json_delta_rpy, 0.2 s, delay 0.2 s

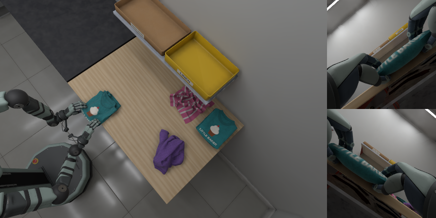R 559 -59 831, 83 34 -45, 48 0 88, 16, tips 13 24 105, 18 52 106, 3 53 106, -11 53 102. L 552 57 829, 86 -23 -45, -47 -4 -88, 17, tips 13 -23 105, 17 -53 106, 4 -53 106, -11 -53 102. Base. Camera 649 -512 1963, 24 22 -95, 78 -62 6

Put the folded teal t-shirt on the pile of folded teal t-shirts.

{"right": {"position": {"x": -1.0, "y": -0.2, "z": 0.1}, "grip": 0.00, "thumb": {"thumb_x": 1.9, "thumb_y": 15.6, "thumb_z": -6.9}, "index": {"index_x": -1.0, "index_y": -9.9, "index_z": -3.8}, "middle": {"middle_x": 0.0, "middle_y": -4.7, "middle_z": -2.7}, "ring": {"ring_x": 0.0, "ring_y": -6.0, "ring_z": 0.2}}, "left": {"position": {"x": -1.0, "y": 0.1, "z": 0.3}, "grip": 0.00, "thumb": {"thumb_x": 1.1, "thumb_y": -15.1, "thumb_z": -6.9}, "index": {"index_x": 0.0, "index_y": 10.1, "index_z": -4.7}, "middle": {"middle_x": 0.0, "middle_y": 4.2, "middle_z": -2.6}, "ring": {"ring_x": 0.0, "ring_y": 6.0, "ring_z": 0.1}}}
